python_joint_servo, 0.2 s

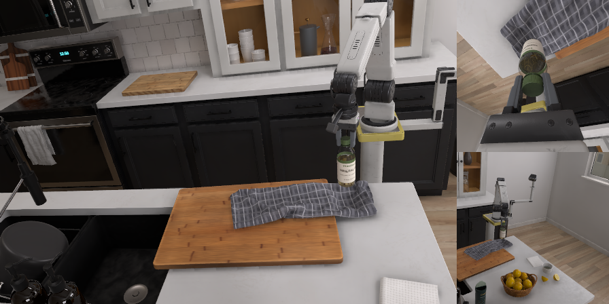R joints 24 5 113 0 61 -5, 451 -148 229, 0 1 -100, -32 -95 -1, 29. Camera 1486 -233 819, -84 -23 -49, -17 97 -16
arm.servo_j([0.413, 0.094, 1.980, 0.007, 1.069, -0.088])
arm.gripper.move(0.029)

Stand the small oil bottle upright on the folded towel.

arm.servo_j([0.524, 0.169, 1.886, 0.005, 1.085, -0.076])
arm.gripper.move(0.021)
